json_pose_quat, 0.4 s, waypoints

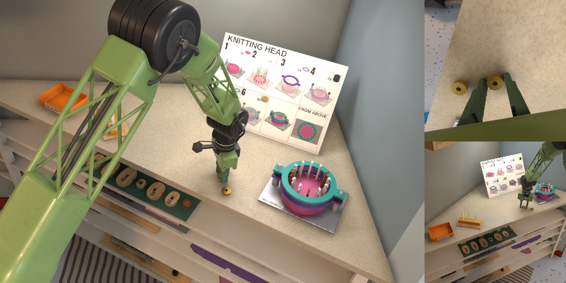R 853 52 1, 0 0 -100, 54 84 0, 34. Camera 143 -464 1004, 56 45 -70, 66 -75 5
{"arm": {"position": [0.853, 0.052, 0.001], "rotation": [0.001, -0.282, -0.959, 0.000], "gripper": 0.034}}

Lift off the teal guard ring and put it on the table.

{"arm": {"position": [0.853, 0.052, 0.025]}}
